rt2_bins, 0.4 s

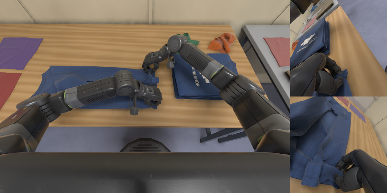R 528 -30 817, 1 3 -100, 17 99 3, 3, tips 16 42 122, 21 60 125, 4 60 124, -13 57 122, -28 58 109. L 325 -36 815, 1 -2 -100, -18 98 -2, 0, tips 16 -45 121, 21 -58 125, 4 -59 124, -13 -55 122, -28 -57 110. Base. Head 0 60. Camera 73 0 1374, 47 0 -88, 0 -100 0

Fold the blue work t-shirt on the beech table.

0 129 128 134 128 128 128 254 128 130 128 128 127 128 127 127 128 128 127 128 129 127 128 128 128 134 128 128 128 255 128 128 128 128 128 128 128 128 128 128 128 128 128 128 128 128 128 128 128 128
